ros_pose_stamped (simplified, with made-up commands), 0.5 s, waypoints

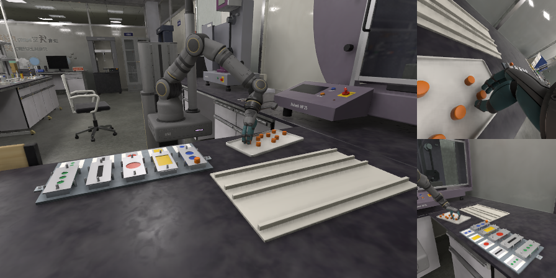R 479 211 819, 4 -5 -100, 64 -76 7, 26, tips 13 20 104, 18 59 106, 3 59 106. Base. Camera 1146 -219 1112, -87 34 -35, 37 93 -1
pose: {position: {x: 0.4794, y: 0.2111, z: 0.8189}, orientation: {x: 0.939, y: 0.342, z: 0.011, w: 0.031}}
gripper: {position: 0.0263}
thumb: {thumb_x: 0.0128, thumb_y: 0.0200, thumb_z: 0.1043}
index: {index_x: 0.0178, index_y: 0.0589, index_z: 0.1055}
middle: {middle_x: 0.0034, middle_y: 0.0589, middle_z: 0.1055}
base: {forward: 0.0000, left: 0.0000, turn_left: 0.000}

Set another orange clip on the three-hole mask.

pose: {position: {x: 0.4794, y: 0.2109, z: 0.8177}, orientation: {x: 0.939, y: 0.342, z: 0.013, w: 0.034}}
gripper: {position: 0.0145}
thumb: {thumb_x: 0.0128, thumb_y: 0.0250, thumb_z: 0.1043}
index: {index_x: 0.0178, index_y: 0.0529, index_z: 0.1055}
middle: {middle_x: 0.0034, middle_y: 0.0520, middle_z: 0.1056}
base: {forward: -0.0001, left: -0.0006, turn_left: 0.000}
